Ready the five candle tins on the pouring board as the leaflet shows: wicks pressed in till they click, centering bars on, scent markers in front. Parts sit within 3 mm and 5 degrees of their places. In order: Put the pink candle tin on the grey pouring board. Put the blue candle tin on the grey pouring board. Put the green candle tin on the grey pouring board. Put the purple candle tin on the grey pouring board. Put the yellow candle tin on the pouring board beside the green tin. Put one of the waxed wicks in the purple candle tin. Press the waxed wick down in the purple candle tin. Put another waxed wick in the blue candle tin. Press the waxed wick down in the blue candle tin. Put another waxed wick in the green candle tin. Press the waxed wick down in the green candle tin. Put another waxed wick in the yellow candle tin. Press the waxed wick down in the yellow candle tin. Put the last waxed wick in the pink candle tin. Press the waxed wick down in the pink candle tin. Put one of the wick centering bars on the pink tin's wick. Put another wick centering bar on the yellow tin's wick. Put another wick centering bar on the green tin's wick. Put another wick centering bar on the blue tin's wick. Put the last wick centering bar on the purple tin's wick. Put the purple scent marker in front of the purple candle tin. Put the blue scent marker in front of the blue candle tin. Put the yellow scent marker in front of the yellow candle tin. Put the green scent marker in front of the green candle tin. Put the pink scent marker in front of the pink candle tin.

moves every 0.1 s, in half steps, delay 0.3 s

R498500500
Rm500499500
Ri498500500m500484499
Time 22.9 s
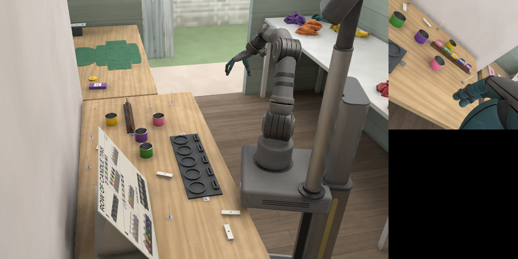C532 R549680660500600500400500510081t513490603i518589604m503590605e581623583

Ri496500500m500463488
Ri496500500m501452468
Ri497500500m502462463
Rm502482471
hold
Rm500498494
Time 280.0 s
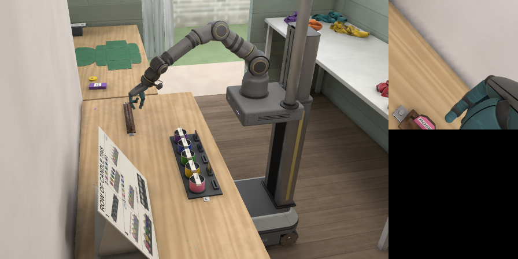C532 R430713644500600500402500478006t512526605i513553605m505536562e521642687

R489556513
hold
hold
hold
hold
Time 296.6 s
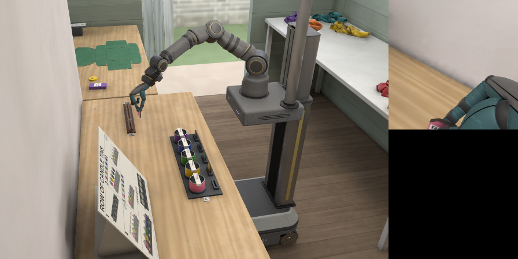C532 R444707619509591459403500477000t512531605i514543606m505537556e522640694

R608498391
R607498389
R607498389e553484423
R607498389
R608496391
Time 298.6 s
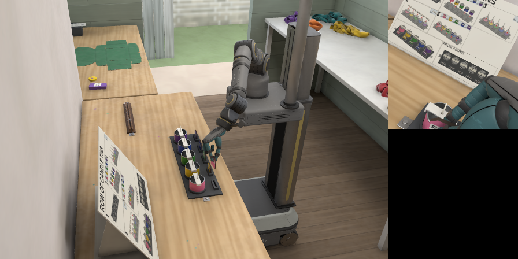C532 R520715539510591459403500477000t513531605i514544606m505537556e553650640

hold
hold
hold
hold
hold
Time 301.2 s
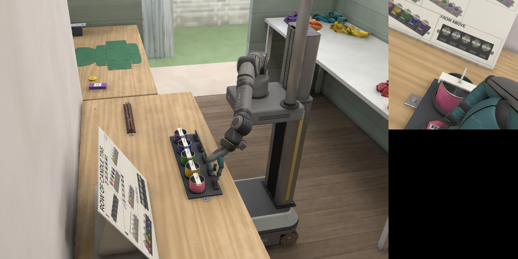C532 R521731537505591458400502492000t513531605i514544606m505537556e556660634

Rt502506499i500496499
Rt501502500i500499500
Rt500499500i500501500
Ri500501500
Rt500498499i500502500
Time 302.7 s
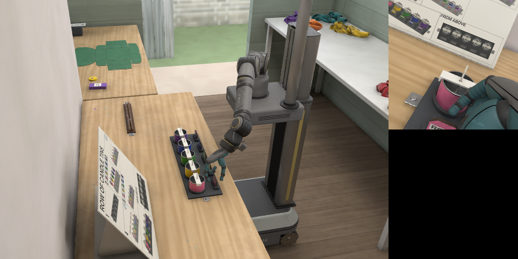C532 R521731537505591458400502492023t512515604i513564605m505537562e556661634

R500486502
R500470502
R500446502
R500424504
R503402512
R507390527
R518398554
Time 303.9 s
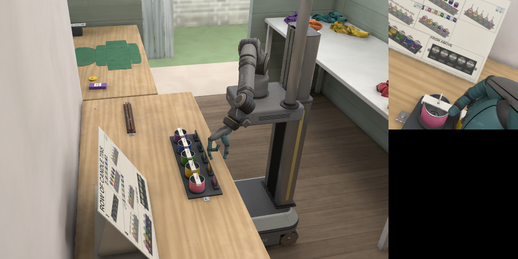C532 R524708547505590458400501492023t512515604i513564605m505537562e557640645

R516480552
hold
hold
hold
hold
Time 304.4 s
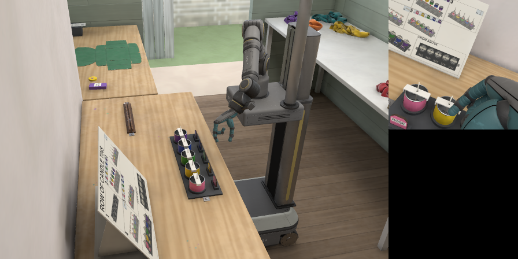C532 R529702561505590458400501491023t512515604i513564605m505537562e561628656

hold
hold
hold
hold
hold
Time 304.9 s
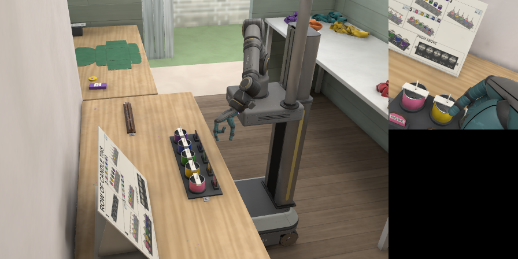C532 R529702561505591458400502492023t512515604i513564605m505537562e561628657

hold
hold
hold
hold
hold
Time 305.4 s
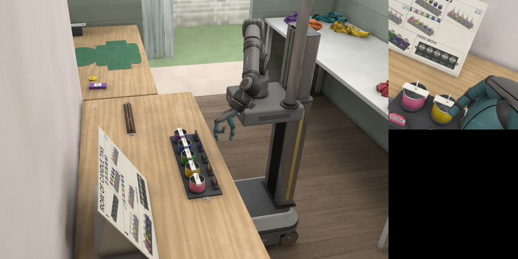C532 R529702561505591458400502492023t512515604i513564605m505537562e561628657

done
